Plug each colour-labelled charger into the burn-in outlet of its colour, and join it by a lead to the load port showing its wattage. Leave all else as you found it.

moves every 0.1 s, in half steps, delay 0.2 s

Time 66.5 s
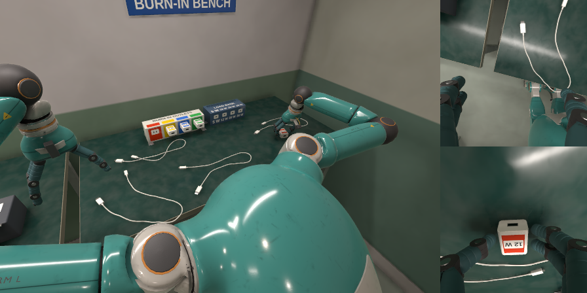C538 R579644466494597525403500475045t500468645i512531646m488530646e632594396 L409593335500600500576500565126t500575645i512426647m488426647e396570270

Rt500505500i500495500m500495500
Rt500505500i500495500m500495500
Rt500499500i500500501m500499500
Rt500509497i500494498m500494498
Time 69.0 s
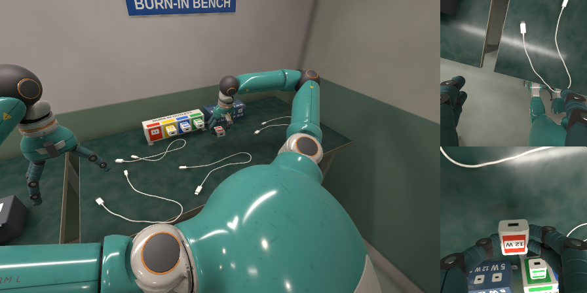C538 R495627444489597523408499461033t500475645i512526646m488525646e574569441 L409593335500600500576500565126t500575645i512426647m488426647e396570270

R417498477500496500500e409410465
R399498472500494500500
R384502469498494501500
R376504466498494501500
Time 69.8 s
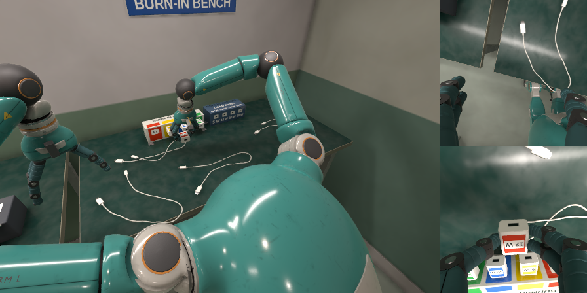C538 R456626434487597522411498455033t500475645i512526646m488525646e535553432 L409593335500600500576500565126t500575645i512426647m488426647e396570270

R419532531
R457526535
R486512525
hold
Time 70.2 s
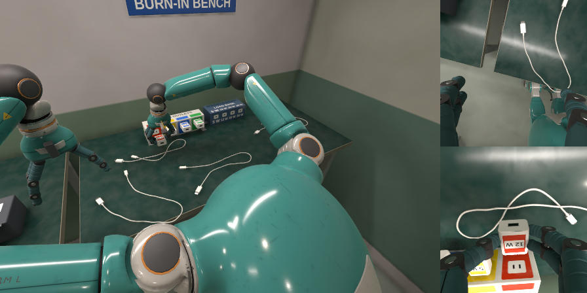C538 R431632436486597522413498451033t500475645i512526646m488525646e512563426 L409593335500600500576500565126t500575645i512426647m488426647e396570270

R501500502
R501500502i500480493
hold
R496496511499500503500
R490494521500500504500
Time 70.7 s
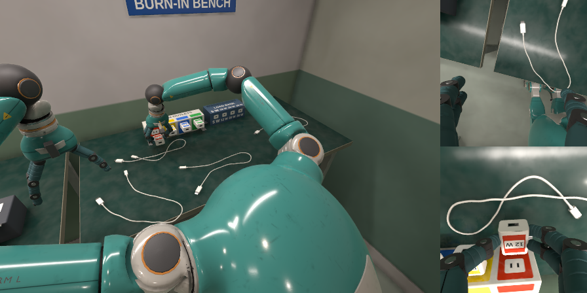C538 R430633438485596522413498451033t500475645i512526646m488525646e512563427 L409593335500600500576500565126t500575645i512426647m488426647e396570270

R489494523502500504500
R492494520502498504500
R494494514
R495498512
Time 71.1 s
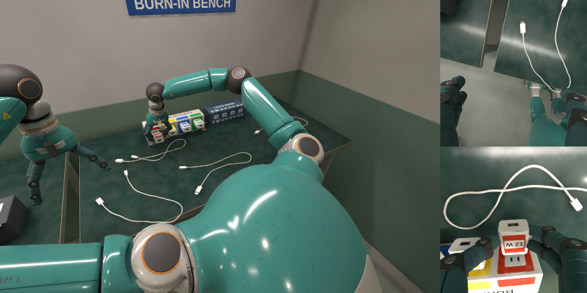C538 R429632442483596522413496451033t500475645i512526646m488525646e512564427 L409593335500600500576500565126t500575645i512426647m488426647e396570270

R494500510
R494500510
R495500507
hold
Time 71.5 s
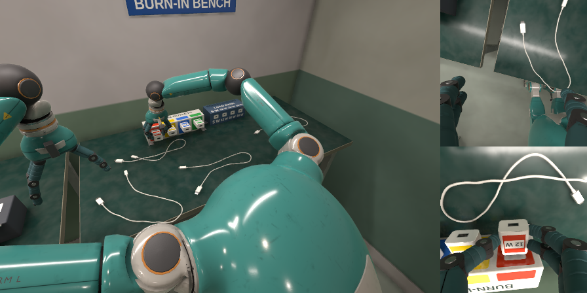C538 R428631444482596522413495450033t500475645i512526646m488525646e511566427 L409593335500600500576500565126t500575645i512426647m488426647e396570270

hold
R494502510
R492502515
R489500519
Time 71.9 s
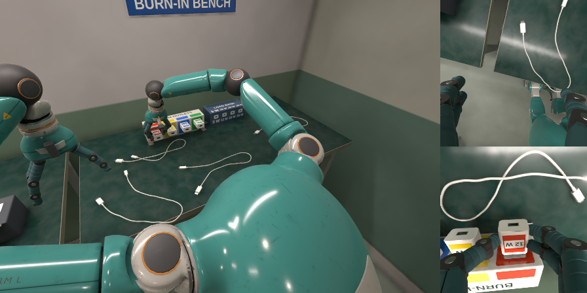C538 R427631445482596522413496450033t500475645i512526646m488525646e511566427 L409593334500600500576500565126t500575645i512426647m488426647e396570270

R489500519
R487500524
R487502527t500524491i500481494
R487502527
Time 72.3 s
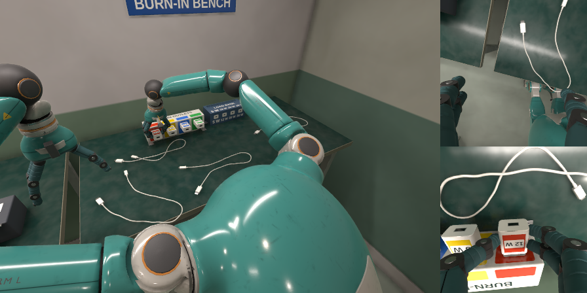C538 R426631446483596522413496450033t500475645i512526646m488525646e509567426 L409593334500600500576500565126t500575645i512426647m488426647e396570270

hold
R496500513
R500500504
R499500503
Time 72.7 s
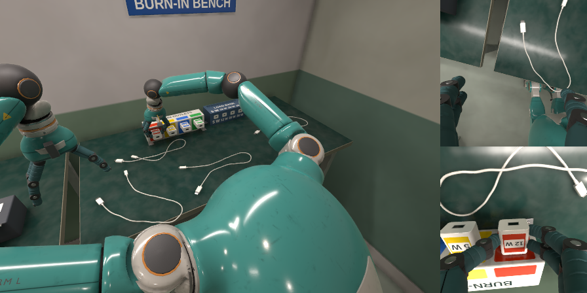C538 R426631447483596521413496450033t500475645i512526646m488525646e509568426 L409593334500600500576500565126t500575645i512426647m488426647e396570270

hold
hold
R499500503
R502500499t500518494i500485496m500486496
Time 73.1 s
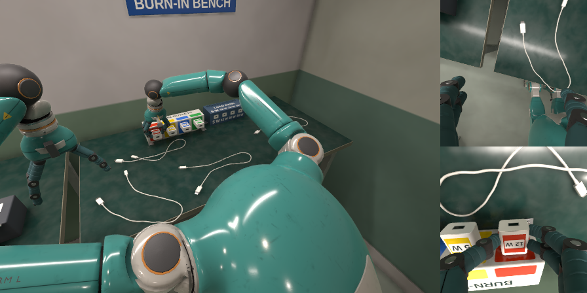C538 R426631447483596522413496450033t500475645i512526646m488525646e510567427 L409593335500600500576500565126t500575645i512426647m488426647e396570270

Rt500506498i500495499m500495499
R501500502500500500500t500499500i500501500m500501500
Rt500498500i500502500m500502500
R500498500t500497500i500503500m500503500
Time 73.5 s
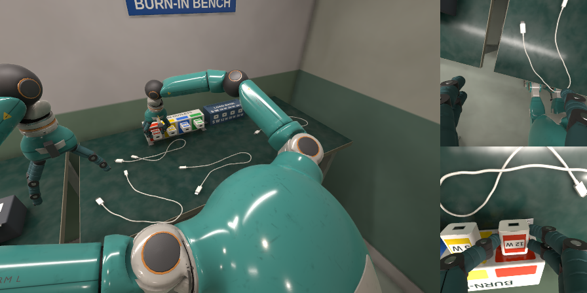C538 R426631447482596523413495451036t500474645i512527647m488526647e510567427 L409593335500600500576500565126t500575645i512426647m488426647e396570270

R506488490t500496500i500503500m500503500
R512474479
R520460463t500497501m500502500
R523454457m500502500
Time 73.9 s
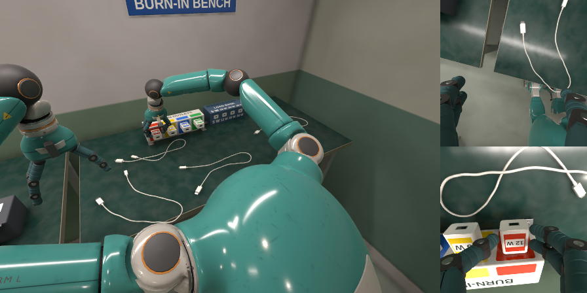C538 R427630446482596523413495451042t500471645i512530647m488529647e511566427 L409593335500600500576500565126t500575645i512426647m488426647e396570270

R520460463t500498501i500501500
R514472475t500499500
R507486487t500499500
R503496496
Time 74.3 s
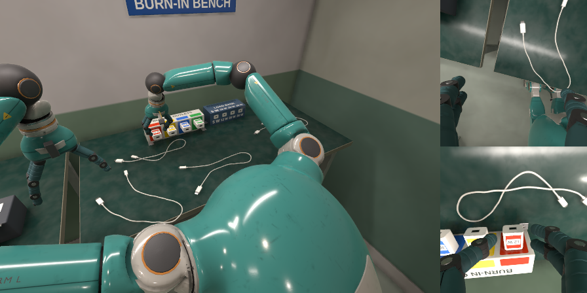C538 R432620437482596523413495451046t500468646i512531647m488531647e516558426 L409593335500600500576500565126t500575645i512426647m488426647e396570270

hold
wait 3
Rt500494502i500506502m500507502
Rt500480504i500519503m500520503
Rt500468502i500533501m500529502
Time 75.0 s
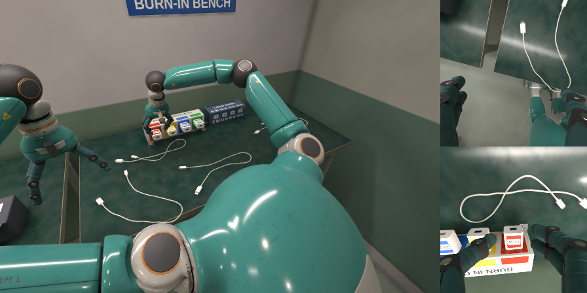C538 R432620437482596522413495451050t500466646i512533647m488533647e516558426 L409593335500600500576500565126t500575645i512426647m488426647e396570270

Rt500467498i500533498m500534498
Rt500479497
Rt500488497i500512497m500513497
Rt500493498
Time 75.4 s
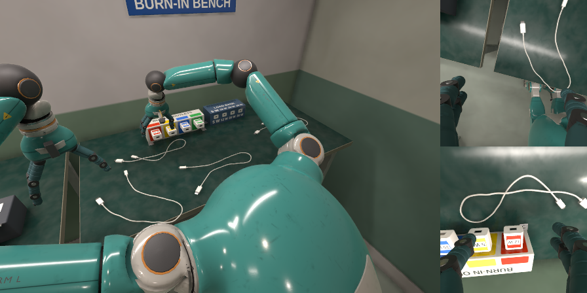C538 R432620437482596522413495451122t500430647i512569648m488569648e516558426 L409593335500600500576500565126t500575645i512426647m488426647e396570270

hold
R499500498500498500500t500504500i500496500m500496500
R495504489498488496500t500513500i500488500m500488500
R489508479494474492500i500488500
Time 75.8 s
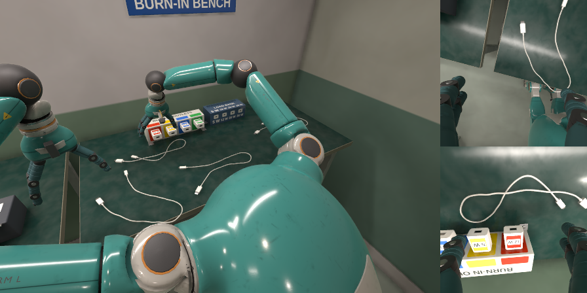C538 R432620437482596522413495450126t500425646i512572647m488572647e516558426 L409593335500600500576500565126t500575645i512426647m488426647e396570270

R479512462490452485500t500510499i500489499m500490499
R470516448489436479500t500507499i500489499m500490499
R465520439490428476500t500506500i500489500m500489500
R466520441493428477500t500506500i500488500m500488500
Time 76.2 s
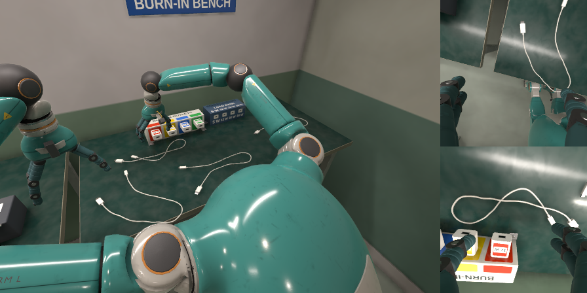C538 R428622429487599511433500425099t500440645i512556646m488557647e509563424 L409593335500600500576500565126t500575645i512426647m488426647e396570270

R474518453496440479500t500507500i500487495m500487496
R481514467499458485500t500508500i500488491m500488492
R491506482501478493500t500509500i500487485m500486485
Rt500509497i500489489m500489488
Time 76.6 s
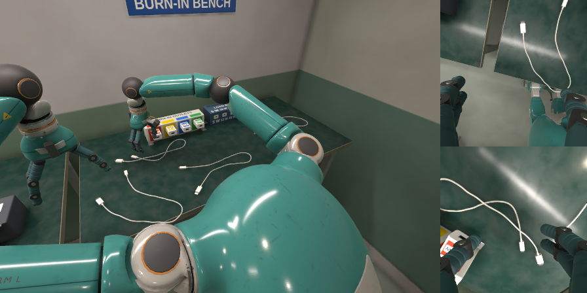C538 R422626418500600504471504404075t500448646i512540642m488540643e496570415 L409593335500600500576500565126t500575645i512426647m488426647e396570270

Rt500509493i500490493m500490492
Rt500509490i500490498m500490498
Rt500512487i500494500m500494500
Rt500511490i500495500m500495500
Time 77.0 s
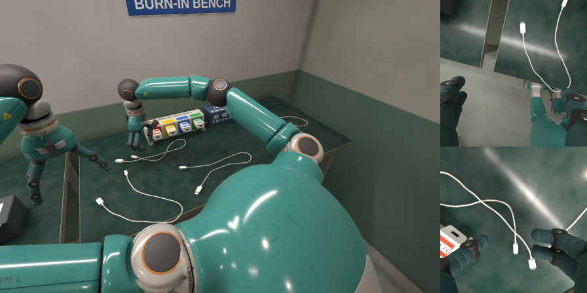C538 R422626418501600505474505403049t500461639i512526631m488527631e496570414 L409593335500600500576500565126t500575645i512426647m488426647e396570270

Rt500508495i500496500m500495500
Rt500506499m500496500 B502502499
Rt500505500 B506508496
B512517492
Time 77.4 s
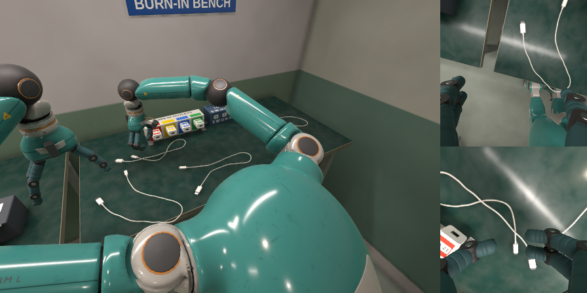C538 R422626418500600505474505403032t500472629i512521631m488521631e496570414 L409593335500600500576500565126t500575645i512426647m488426647e396570270

Rt500505499i500498499m500498499 B518524489
Rt500503500i500499500m500500499 B522528487
Rt500502499i500498499m500498499 B522529487
Rt500504498i500496499m500497499 B519526488
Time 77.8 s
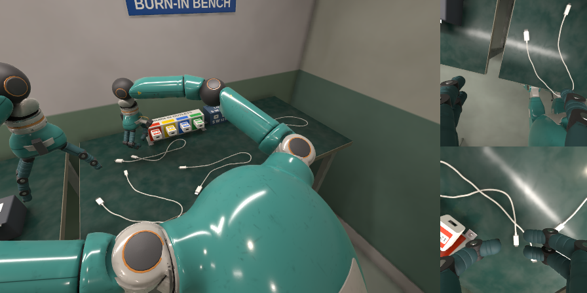C538 R413626420501600505471505404024t500478629i512519630m488519630e487570415 L398593337500600500578500563126t500575645i512426647m488426647e383570273

Rt500501500i500501500m500501500 B514519491
R502498499m500502501 B507510495
hold
hold
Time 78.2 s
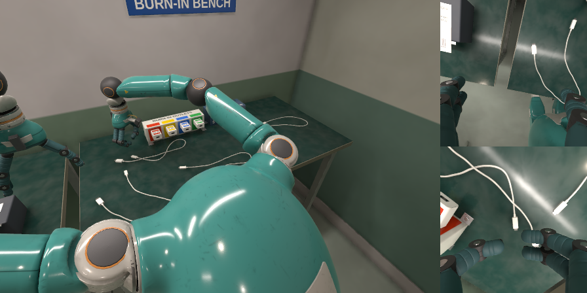C538 R405626422501600505469505405022t500480629i512518630m488518630e479570415 L387593340500600500579500561126t500575645i512426647m488426647e372570277

hold
hold
hold
hold
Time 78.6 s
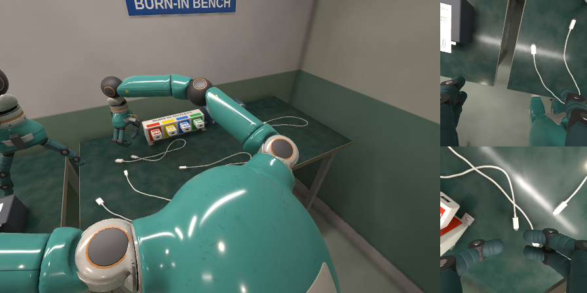C538 R406626422501600505469505405023t500479629i512519630m488519631e480570415 L389593340500600500579500561126t500575645i512426647m488426647e372570276

hold
R497514499
R494532501500498500500
R489550501500496500500
R487558502500496500500
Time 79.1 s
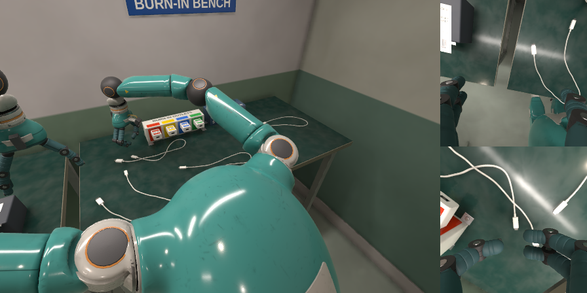C538 R406628422501600505469505405023t500479629i512519630m488519631e479572415 L388593340500600500579500561126t500575645i512426647m488426647e372570276

R489564501500496500500
R491562500
R496550500
R498534501
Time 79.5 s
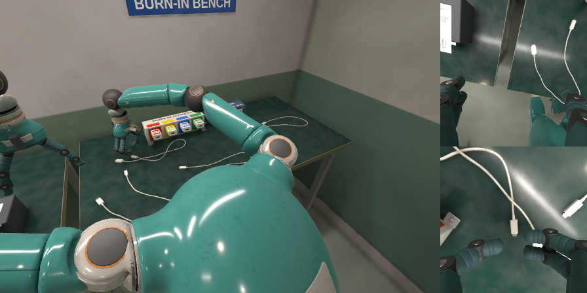C538 R403641423501600505472505404023t500479629i512519630m488519631e477579415 L388593340500600500579500561126t500575645i512426647m488426647e372570276

R500520500
R500512500
R508506498
R518502496500498500500
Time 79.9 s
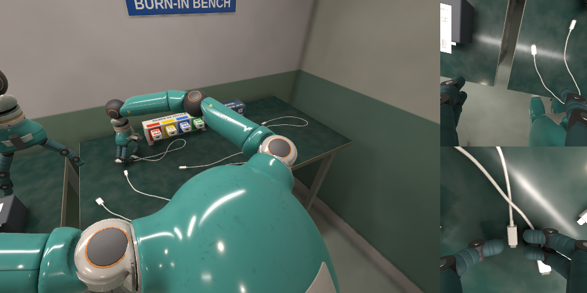C538 R403647423501600505472505404023t500479629i512519630m488519631e476582416 L388593340500600500579500561126t500575645i512426647m488426647e372570276

R521500494
R520500495i500500501
hold
R500500500
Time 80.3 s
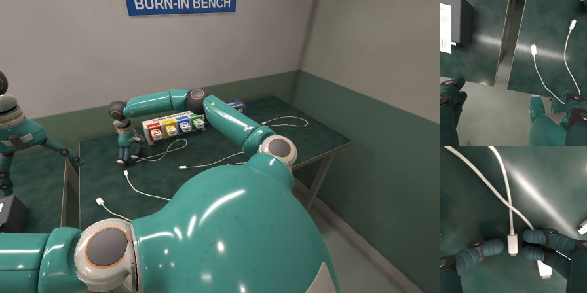C538 R406648422501600505473505404023t500479629i512519630m488519631e480580419 L388593340500600500579500561126t500575645i512426647m488426647e372570276

R496504500
R498506501
R500506500
hold
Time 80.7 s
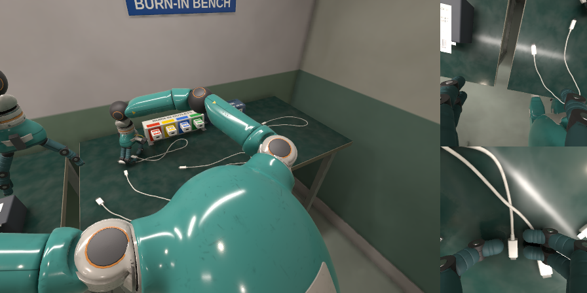C538 R407648422501600505473505404023t500479629i512519631m488519631e480580419 L388593340500600500579500561126t500575645i512426647m488426647e372570276

hold
Ri500501501
Rt500501500i500499500m500499500
R499506503t500506498i500496499m500496499
Rt500510496i500492497m500492497
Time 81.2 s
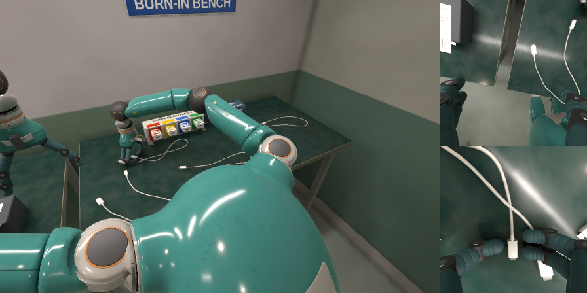C538 R407648422501600505473505404023t500479629i512519630m488519630e480580419 L388593340500600500579500561126t500575645i512426647m488426647e372570276

Rt500512493i500490495m500490495
R502504504t500509496i500491497m500492497
Rt500495504i500503503m500503503
Rt500493505i500506504m500504503
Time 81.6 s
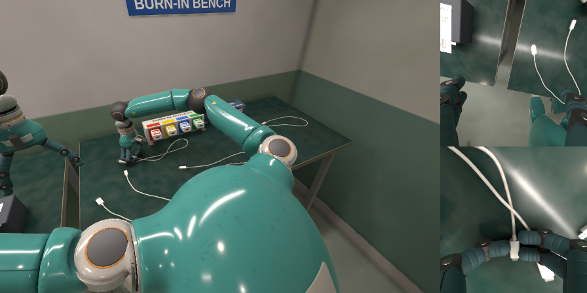C538 R407649422501600505473505404006t500488625i512510627m488513628e480580419 L388593340500600500579500561126t500575645i512426647m488426647e372570276

Rt500492504m500504503
R500502500500500500500t500497501i500505502m500504502
Ri500504502m500503502
R499504498t500503500i500502502m500502502
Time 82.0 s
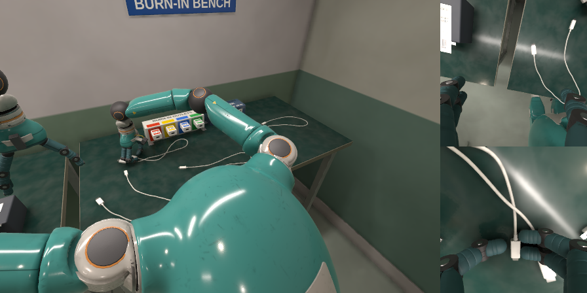C538 R407649422500600505473505404016t500482630i512515630m488516630e480580419 L389593340500600500579500561126t500575645i512426647m488426647e372570276

Rt500507500i500496501m500496501
R499506498t500506500m500495500
Rt500504500i500495500m500495500
Rt500503500i500495500m500495500
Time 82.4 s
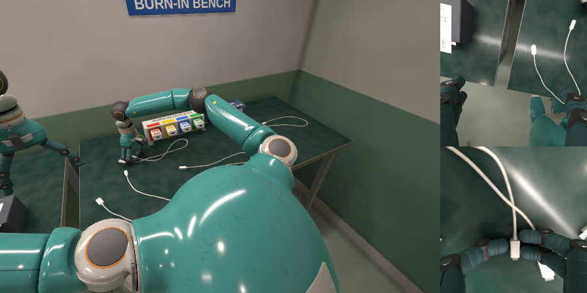C538 R407649422500600505473504404009t500487630i512513631m488514631e480580419 L389593340500600500579500561126t500575645i512426647m488426647e372570276

R502502504t500498500i500495500m500500499
R503496505i500495500
R504484504t500503497i500498498m500496498
R504468504i500499498
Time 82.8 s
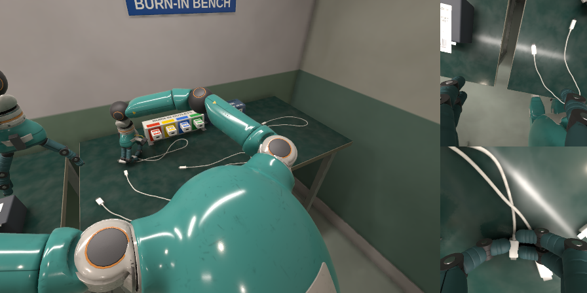C538 R407648422501600505473505404008t500486630i512509631m488513630e480580419 L388593340500600500579500561126t500575645i512426647m488426647e372570276

R505466502
R504474503
R503486501t500504498i500498499
Rm500496499
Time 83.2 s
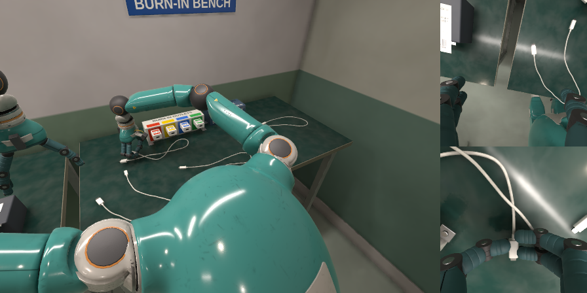C538 R408642423501600505473505404005t500488629i512509630m488511630e482577420 L388593340500600500579500561126t500575645i512426647m488426647e372570276

R500498500t500505498i500497499
Rt500506497m500495498
Ri500496498
Rt500507496m500494497
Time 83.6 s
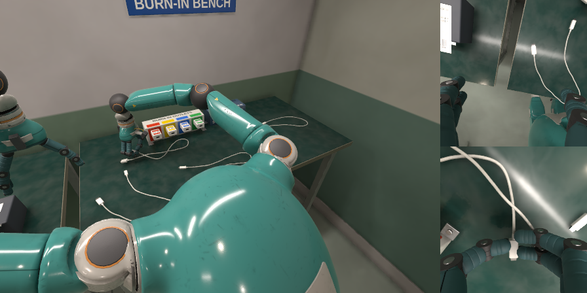C538 R408641423501600505473505404005t500488629i512509630m488511631e482576420 L388593340500600500579500561126t500575645i512426647m488426647e372570276

Ri500495498m500493497
Rt500508495i500495497m500493496
Ri500494497m500492496
Rt500509495
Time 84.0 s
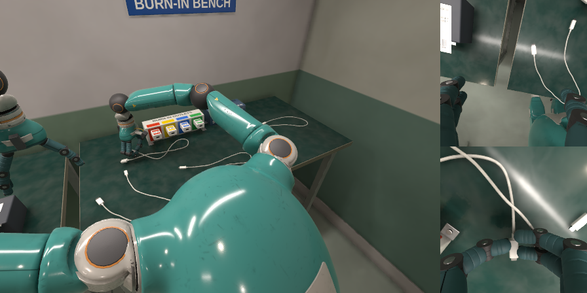C538 R408641423501600505473505404005t500488629i512508630m488511631e482576420 L388593340500600500579500561126t500575645i512426647m488426647e372570276

hold
Rt500510494i500493496m500491495
hold
Rt500511493m500490495
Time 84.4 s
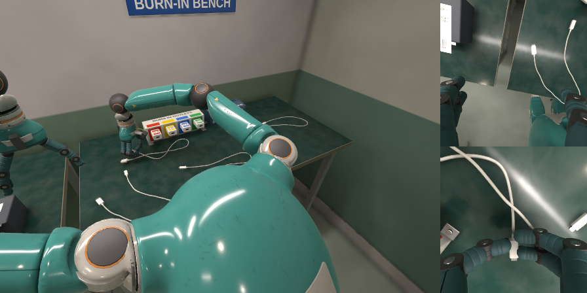C538 R408641423501600505473505404004t500488630i512508630m488511631e482576420 L388593340500600500579500561126t500575645i512426647m488426647e372570276

R511488499500502500500
R530468496498506501500t500512492i500492495
R557446494496512502500
R584432494494516501500i500491495m500489494
R603434496496522500500t500513491i500491494m500488493
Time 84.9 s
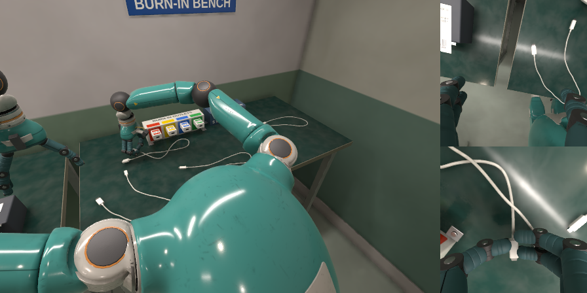C538 R411639422500600504471504404004t500489630i512508630m488511631e485574421 L388593340500600500579500561126t500575645i512426647m488426647e372570276

R615452498496528500500e609444535
R623472501497530499500e617458533
R628488506499532498500t500514490i500490494m500487493e620474530
R629500507499534498500e621484523
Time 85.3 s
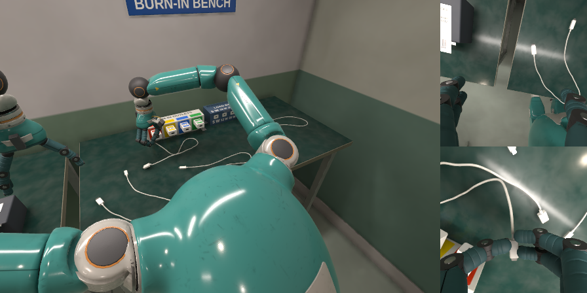C538 R434625421499600501453500412004t500489630i512508630m488511631e512559432 L388593340500600500579500561126t500575645i512426647m488426647e372570276

R629504507499536498500
R629504507499536498500
R629502507499534498500
R615502507499530498500e613530502
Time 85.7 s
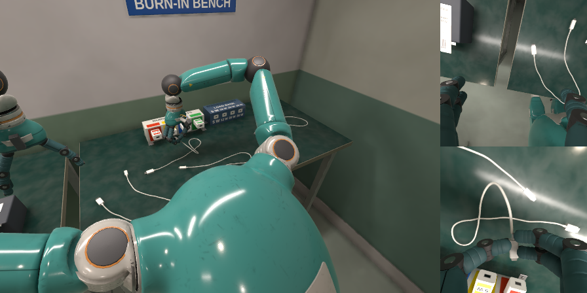C538 R462625422499600501433500426004t500489630i512508630m488511631e538558435 L388593340500600500579500561126t500575645i512426647m488426647e372570276

R585502505499522498500
R551502504499514498500
hold
R503500501
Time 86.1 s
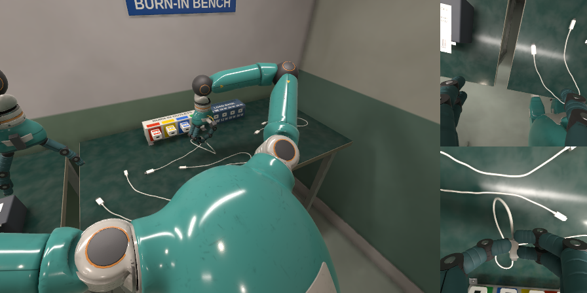C538 R483626423499600500420499440004t500489630i512508630m488511631e558563435 L389593340500600500579500561126t500575645i512426647m488426647e372570276

hold
hold
hold
hold
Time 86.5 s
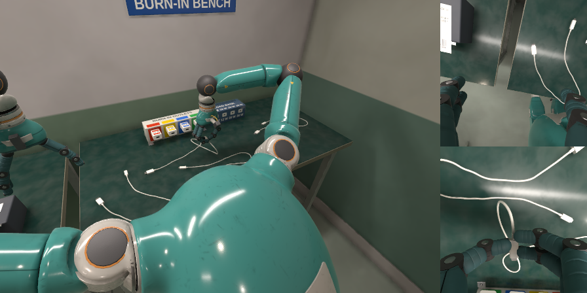C538 R485626423499600500419499442004t500489630i512508630m488511631e558563435 L388593340500600500579500561126t500575645i512426647m488426647e372570276

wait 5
R507502514500502500500
R515504535
R528506573500504500500
R538508604500506500500
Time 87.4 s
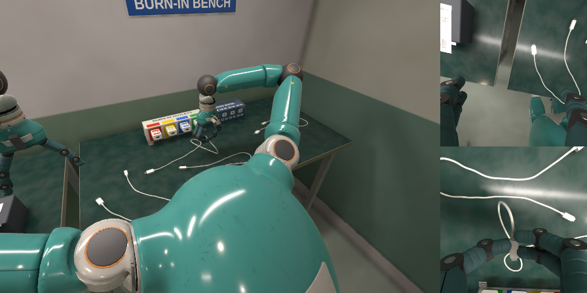C538 R486626426499600500418499442004t500489630i512508630m488511631e560564435 L388593340500600500579500561126t500575645i512426647m488426647e372570276

R545510618500508500500
R546510620500508500500
R545512621500508500500
R537516620500506500500e501506502
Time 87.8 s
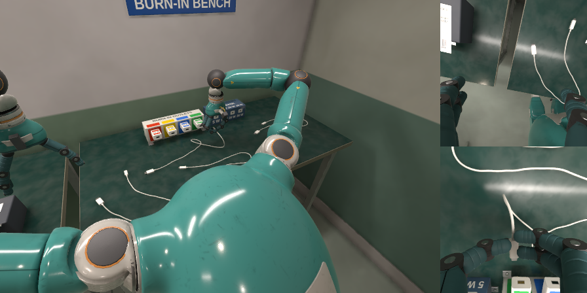C538 R496628450499600499415498447004t500489630i512508630m488511631e569570435 L388593340500600500579500561126t500575645i512426647m488426647e372570276

R521530619500506500500
R502540611501504502500
R487542582
R481530547
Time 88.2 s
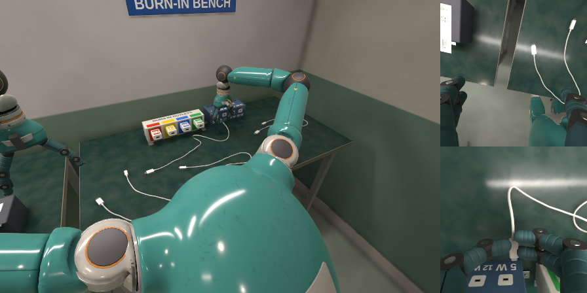C538 R501634475499600497413497450004t500489630i512508630m488511631e565572437 L388593340500600500579500561126t500575645i512426647m488426647e372570276

R487516518
R494504505
hold
hold
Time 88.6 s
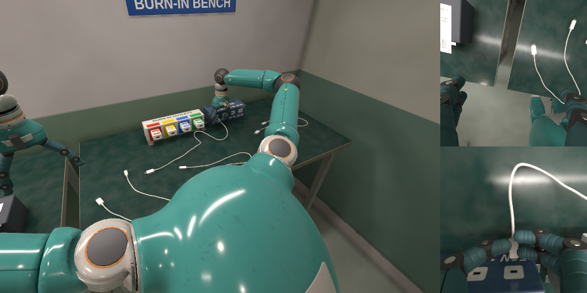C538 R499638481498600498413498450004t500489630i512508630m488511631e560573439 L388593340500600500579500561126t500575645i512426647m488426647e372570276

R499500498
R500500500
R497498508498502501500
R494498514495502503500
R492498515495502503500
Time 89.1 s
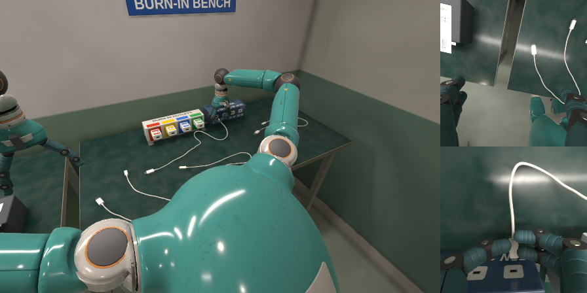C538 R499638482498600498413497451004t500489630i512508630m488511631e559574439 L388593340500600500579500561126t500575645i512426647m488426647e372570276

R492500515496500502500
R495500512499500503500t500515489
R496500509
R495500512500500500500
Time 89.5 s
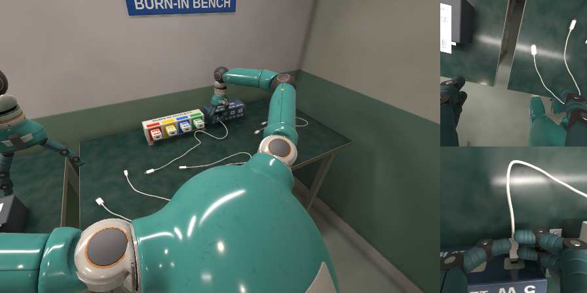C538 R497638485496600495413494451004t500489629i512508630m488511631e556574440 L388593340500600500579500561126t500575645i512426647m488426647e372570276

R492500515
hold
hold
hold
